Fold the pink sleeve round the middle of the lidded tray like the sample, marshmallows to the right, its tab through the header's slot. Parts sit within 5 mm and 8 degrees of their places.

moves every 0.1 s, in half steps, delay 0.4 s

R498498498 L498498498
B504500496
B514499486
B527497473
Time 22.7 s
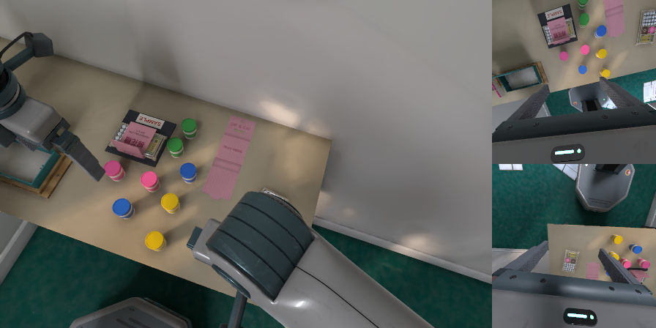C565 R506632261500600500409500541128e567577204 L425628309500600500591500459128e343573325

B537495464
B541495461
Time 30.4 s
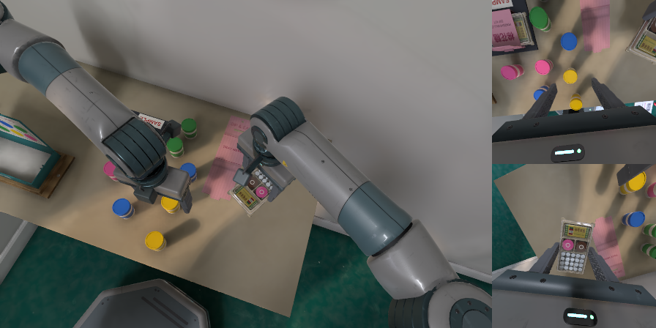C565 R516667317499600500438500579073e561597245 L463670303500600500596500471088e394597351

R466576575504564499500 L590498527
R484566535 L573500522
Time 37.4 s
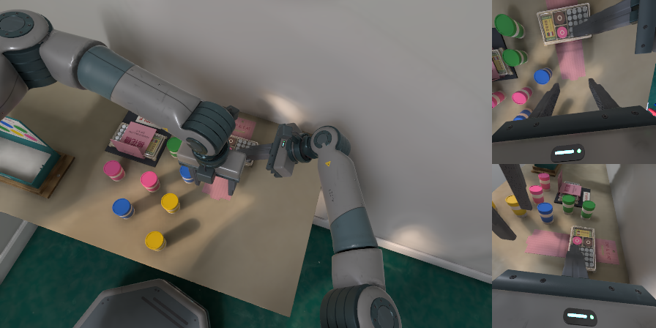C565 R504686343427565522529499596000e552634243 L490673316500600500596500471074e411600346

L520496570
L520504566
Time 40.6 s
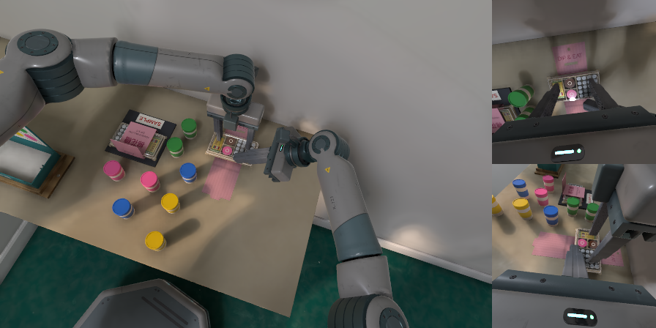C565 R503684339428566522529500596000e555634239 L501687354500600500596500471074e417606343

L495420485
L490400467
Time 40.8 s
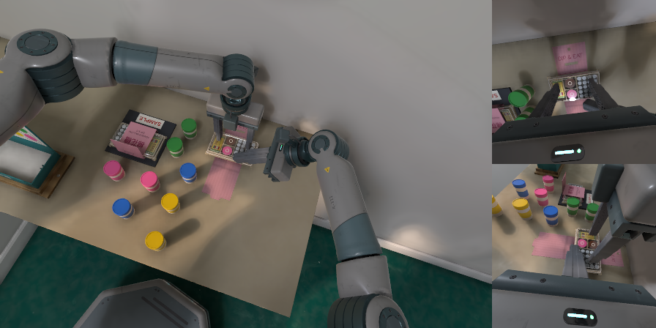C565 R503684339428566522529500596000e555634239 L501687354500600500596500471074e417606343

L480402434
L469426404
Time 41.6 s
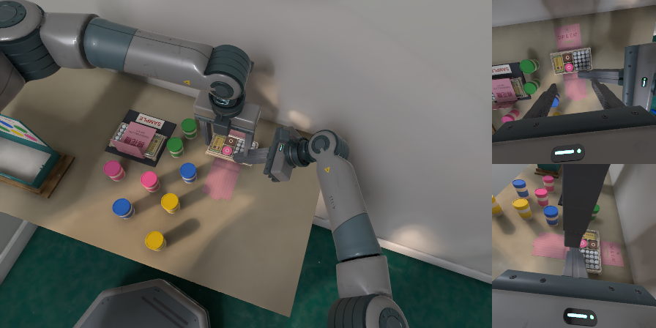C565 R503684339428566522529500596000e555634239 L496667336500600501596500472088e412595347

L490594477
L496582490
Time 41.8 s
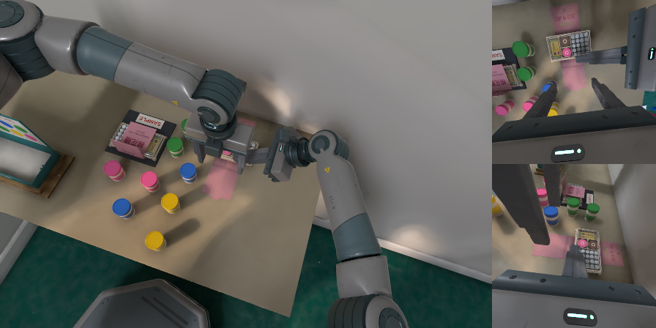C565 R503684339428566522529500596000e555634239 L493670325500600501596500472088e411595347

L497558496
L498538498
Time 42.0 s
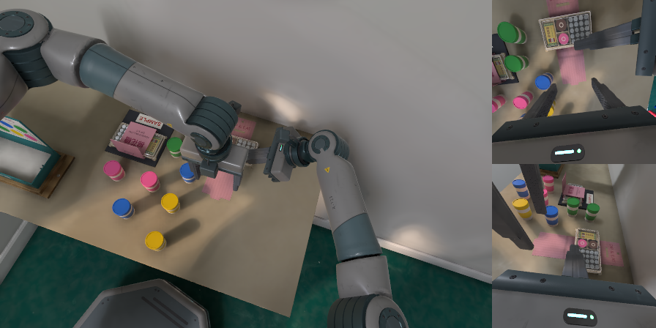C565 R503684339428566522529500596000e555634239 L491675319500600501596500472088e411599347

L498520498
hold
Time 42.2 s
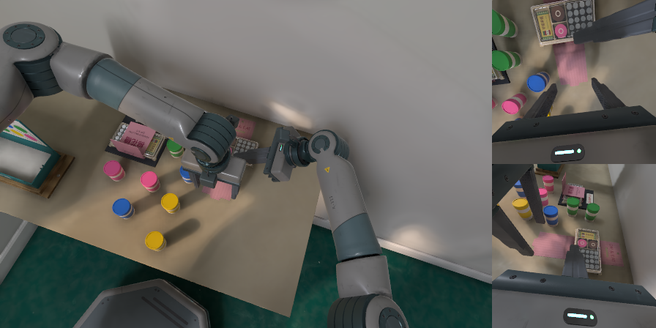C565 R503684339428566522529500596000e555634239 L490686316500600500596500472088e412605346

hold
L500500498500500500497
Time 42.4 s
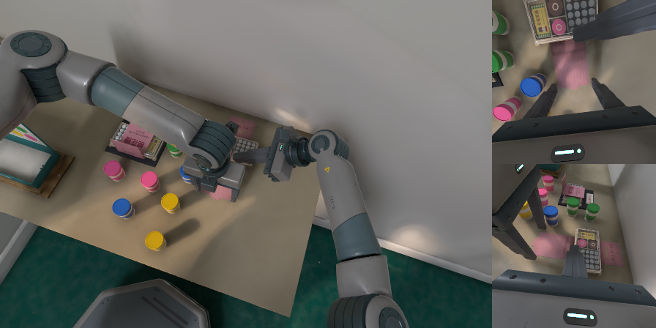C565 R503684339428566522529500596000e555634239 L490691316500600500596500472088e412609345

hold
L498500498500500500497
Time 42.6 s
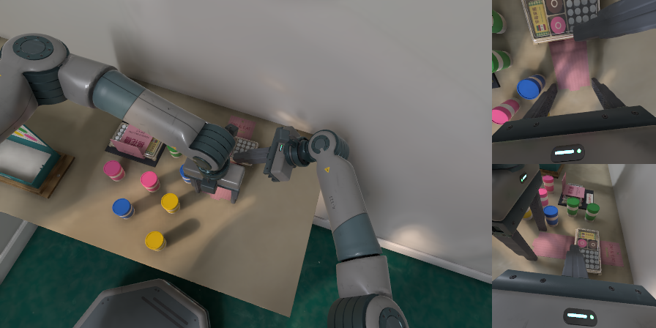C565 R503684339428566522529500596000e555634239 L490692316500600500596500472088e412610345

hold
L498500498500500500497
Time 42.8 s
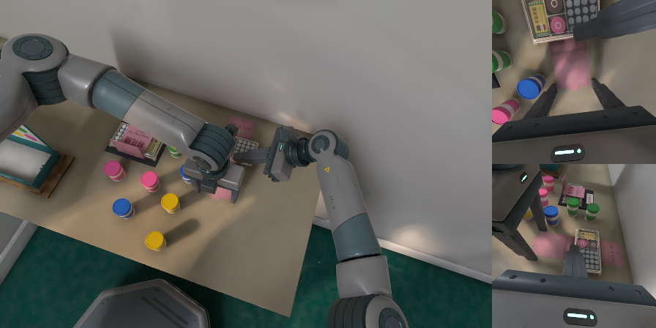C565 R503684339428566522529500596000e555634239 L490692316500600500596500472088e412610345

hold
L498500498500500500497
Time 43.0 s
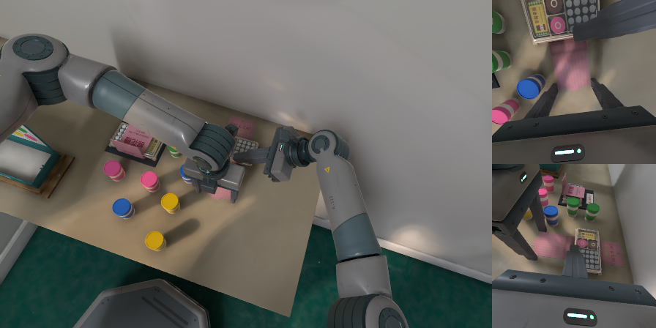C565 R503684339428566522529500596000e555634239 L490692316500600500596500472084e412610345

hold
hold
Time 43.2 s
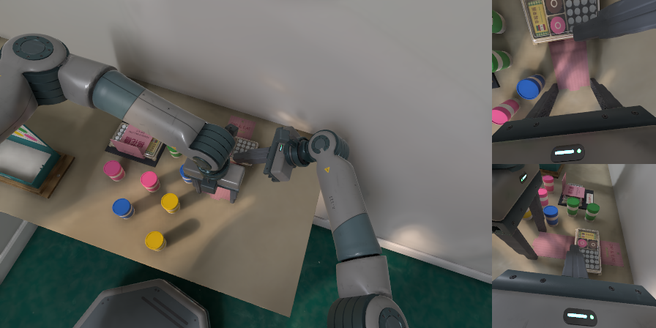C565 R503684339428566522529500596000e555634239 L490692316500600500596500472079e412610345

R500498500 L497498496
R501498504 L496496490
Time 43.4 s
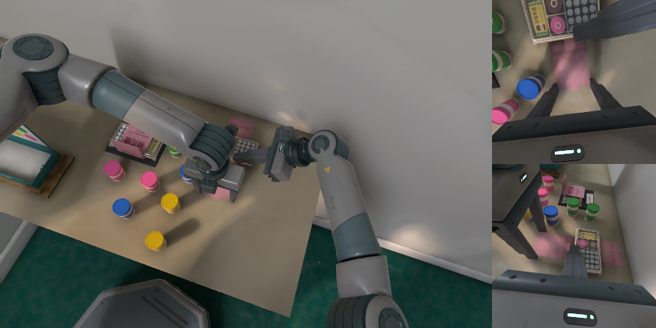C565 R503684339428566522529500596000e555634239 L490692316500600500596500472079e412610345

R503498506 L493494483
R504496510 L492494475
R506496509 L489494470
R504496511 L488496464
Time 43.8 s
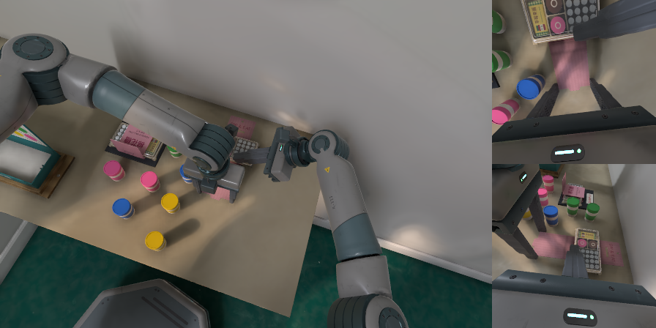C565 R503684339428566522529500596000e555634239 L490692316500600500596500472079e412610345

R504498510 L488498466
R501500506500498500500 L491498469
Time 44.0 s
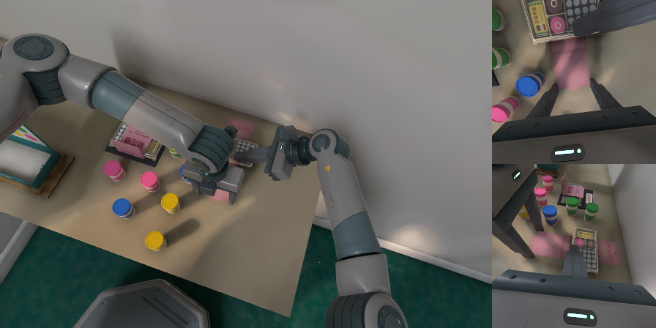C565 R503684340428566522529500596000e555634240 L490692314500600500596500472079e412610345

R500504502
R500510500 L496498489
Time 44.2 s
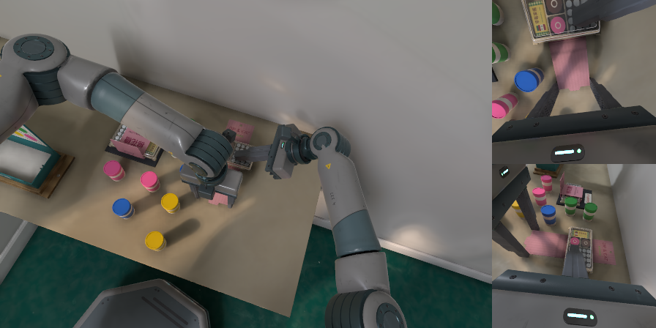C565 R504684341428566522529500596000e554634241 L489692312500600500596500472079e412610345

R500512498 L497498496
R500510498
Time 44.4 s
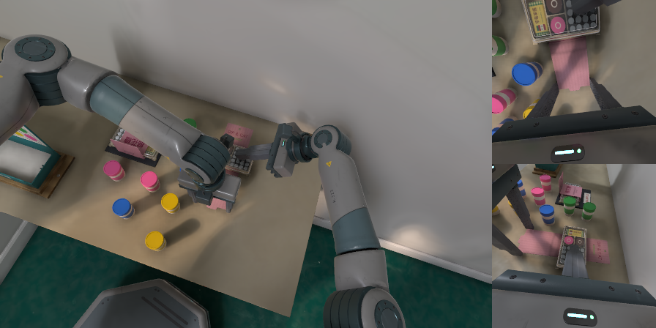C565 R504684342428566522529500596000e553633242 L488692309500600500596500472079e412611345

hold
R498504498
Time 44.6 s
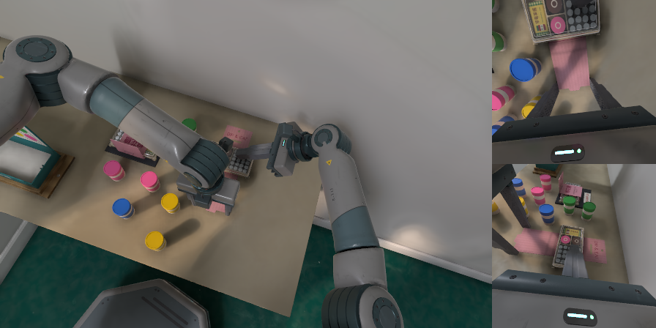C565 R504684342428566521528500596000e553633243 L488692307500600500596500472079e413611345

hold
hold
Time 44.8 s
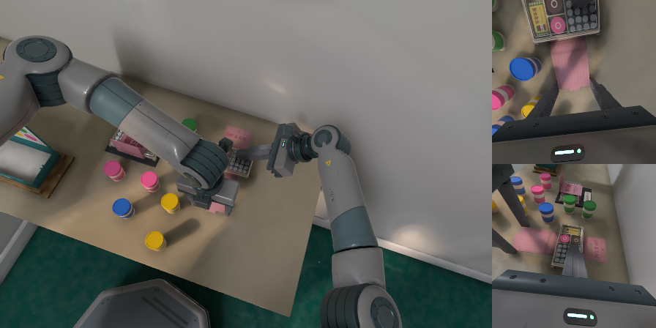C565 R505686342427565521528500596000e552634243 L487692307500600500596500472079e413611345

L498492498
L500484498
L500468502
L501454506
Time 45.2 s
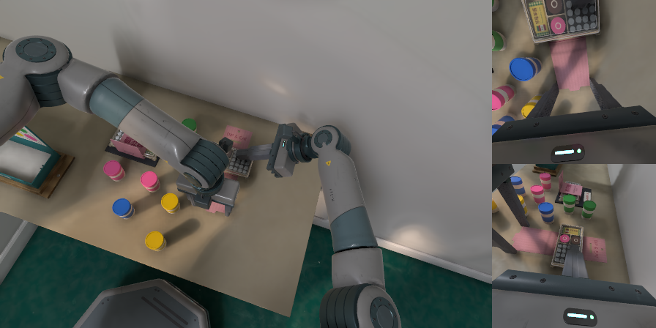C565 R505686343427565521528500596000e552634243 L487692307500600500596500472079e413611345

L505442515
L506436523
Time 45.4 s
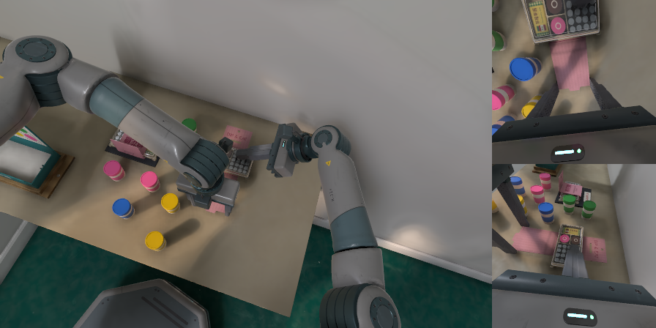C565 R505686343427565521528500596000e552634243 L487691307500600500596500472079e413611345

L510432533
L511434541
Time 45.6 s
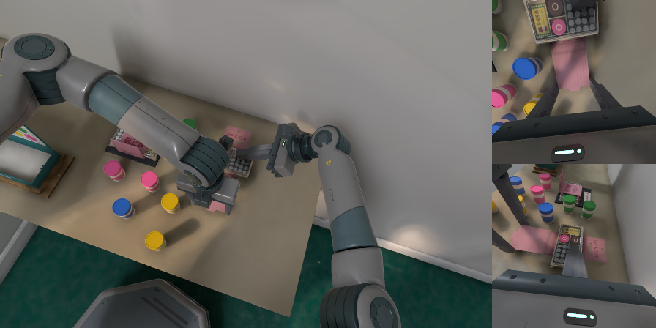C565 R505686343427565521528500596000e552634243 L488689307500600500596500472079e413610345

L515440550
L516448558
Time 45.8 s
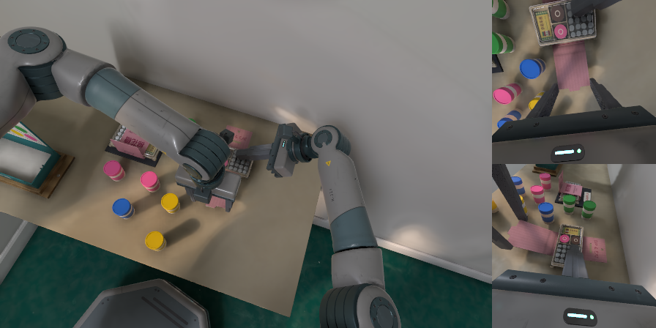C565 R505686343427565521528500596000e552634243 L488684308500600499596500472080e412607345

L517456564
L520466568
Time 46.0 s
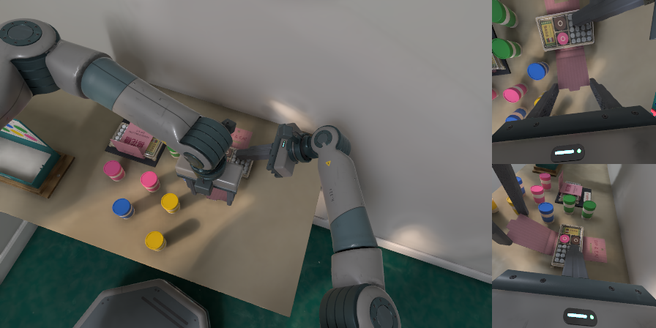C565 R505686343427565521528500596000e552634243 L489678311500600500596500472080e412603346

L520476570
L523486571
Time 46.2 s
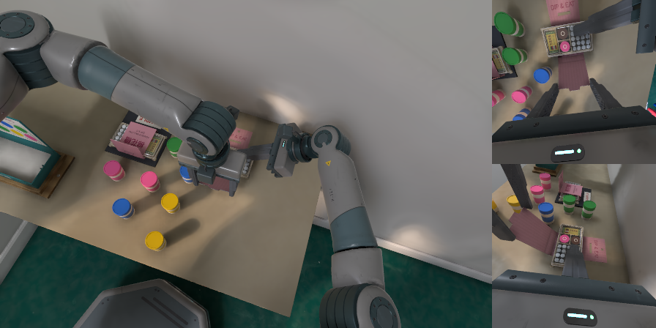C565 R505686343427565521528500596000e552634243 L490673316500600499596500472080e412600346

L521496572
L520504568
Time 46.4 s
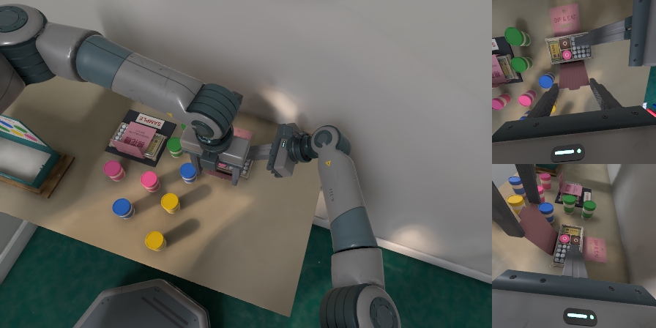C565 R505686343427565521528500596000e552634243 L492669322500600499596500471079e411597347

L517512560
L515516552
